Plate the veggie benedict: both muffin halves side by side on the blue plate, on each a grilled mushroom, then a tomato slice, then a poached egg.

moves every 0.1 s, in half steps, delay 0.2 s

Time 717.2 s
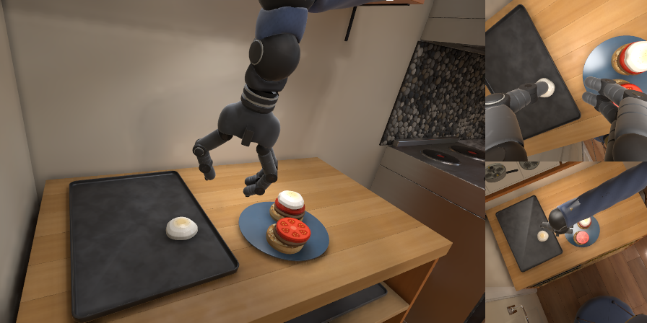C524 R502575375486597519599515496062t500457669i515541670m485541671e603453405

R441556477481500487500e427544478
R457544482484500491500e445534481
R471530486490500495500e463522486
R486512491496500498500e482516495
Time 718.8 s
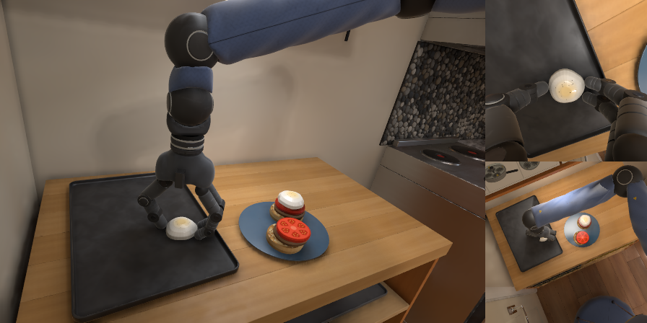C524 R482601368500600500600500494062t500457669i515541670m485541670e577470398

R502516496t500505492i500495492m500495492
R502516496t500505493i500495493
R504514498i500497495m500497495
Rt500503498
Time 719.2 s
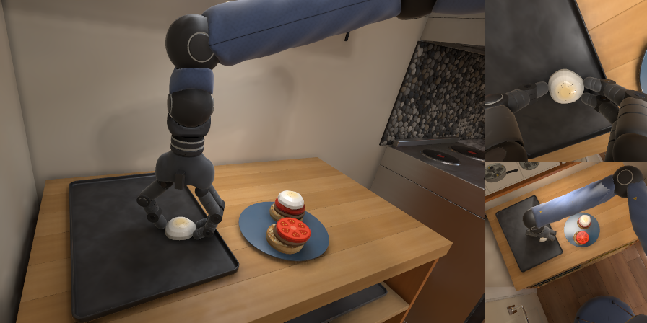C524 R482602367499600500600501494055t500459664i515537664m485536664e577472398

Rt500503499
Rt500504500i500498499
Rt500505503i500494498m500495498
Rt500508501i500492497m500492497
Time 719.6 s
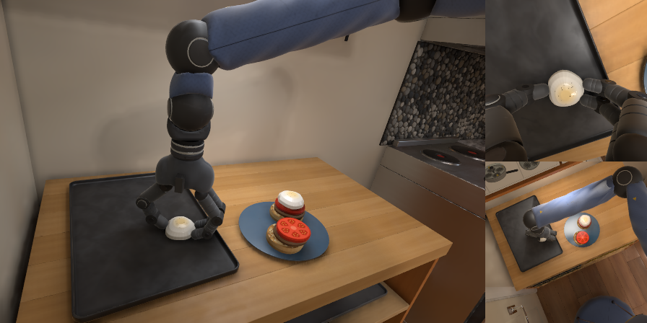C524 R482603368499600500600501494052t500461660i515536661m485535661e577472398

Rt500505501i500493498m500494498
Rt500504498
Ri500497500m500498500
hold
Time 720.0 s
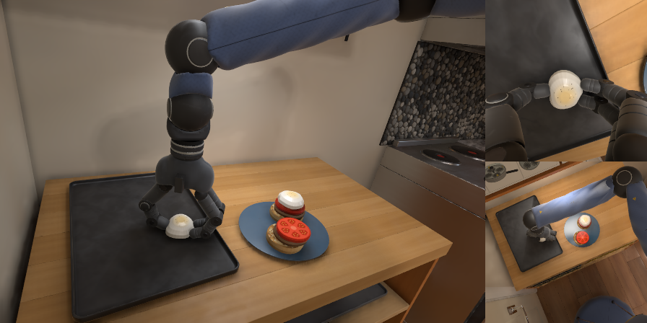C524 R482603368499600500600501494043t500465661i515531659m485530659e577472398

R502498496t500502499
Rt500501499i500498500
Rm500499500
R500496498t500500499i500499500
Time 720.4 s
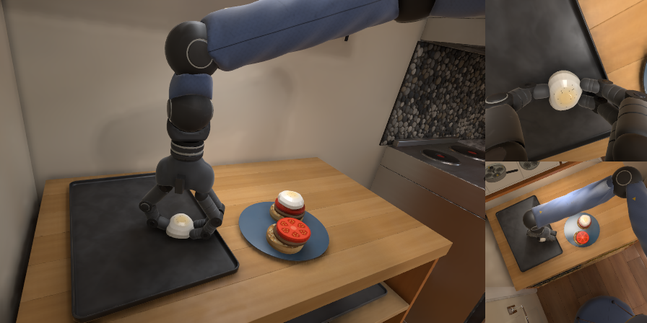C524 R482604368500600500600500494043t500465659i515531660m485530659e577472397

R500490498
R500484498t500501500
R500476496t500501500m500499500
R502468496
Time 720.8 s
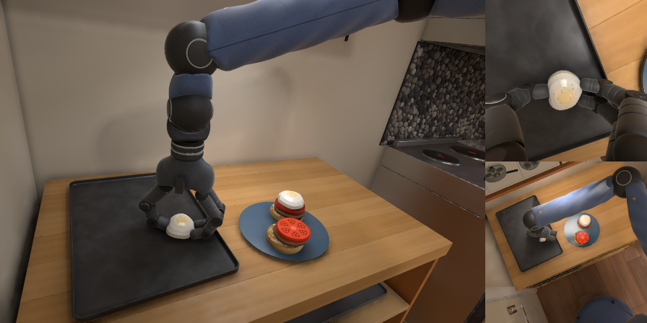C524 R482603368500600500600500494045t500464659i515531660m485531660e577471398

R510462497
R520456497m500499500e520474509
R530448498
R536440496i500499500
